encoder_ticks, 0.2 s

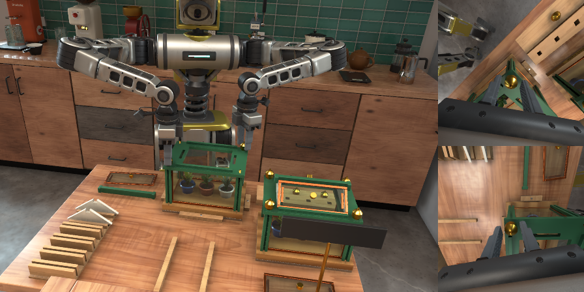R joints 102 34 -110 109 -86 74 166, 406 -116 192, 1 0 -100, -100 6 -1, 35. L joints 103 43 -111 130 -91 75 -166, 320 137 192, 0 0 -100, 95 33 0, 37. Torso joints 479. Base. Camera 1378 -117 735, -88 14 -46, 14 99 5
3203,2438,795,3290,1075,2891,3937,35,3218,2539,783,3524,1018,2897,158,37,479,0,0,2048

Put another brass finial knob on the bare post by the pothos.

3223,2442,809,3294,1097,2911,3932,35,3241,2546,805,3528,1054,2917,151,37,479,0,0,2048
